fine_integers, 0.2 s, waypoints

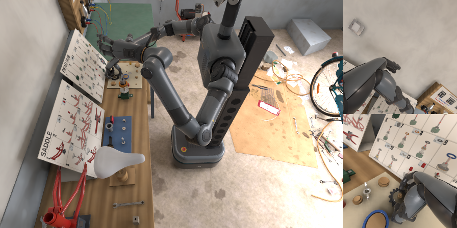R 669 -171 811, -16 29 -94, 95 31 -6, 23, tips 17 18 108, 26 73 109, 6 44 70, -13 40 62. L 548 169 1322, 39 -91 -16, -92 -38 -9, 96, tips 17 13 122, 29 -106 123, 6 -107 125, -18 -107 121. Base. Camera 404 876 1754, -9 -60 -79, -100 6 7
66945,-17088,81051,-16716,-22833,-2112,2335,1747,1843,10779,2633,7255,10857,560,4401,7033,-1319,4016,6231,54765,16916,132167,16092,-11673,14509,9600,1685,1264,12196,2906,-10598,12349,560,-10691,12459,-1799,-10702,12099,0,0,0

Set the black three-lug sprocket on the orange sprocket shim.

66917,-17035,81850,-16733,-22826,-2194,854,1746,2305,10669,2533,6657,10755,560,4401,6684,-1320,4016,5883,54802,16961,132167,16101,-11615,14513,9600,1683,1261,12196,2905,-10594,12350,560,-10686,12460,-1800,-10705,12098,0,-2,5
